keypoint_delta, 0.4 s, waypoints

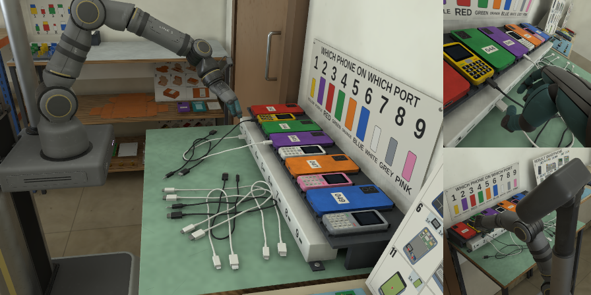R 51 416 997, 36 93 13, 35 0 -94, 15, tips 14 20 90, 14 59 91, 6 36 62. Base. Camera 502, 1 46 89, 100 -1 0

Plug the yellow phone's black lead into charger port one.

R457503487435494548469504561t500499500i500501500m500500500 B500500500
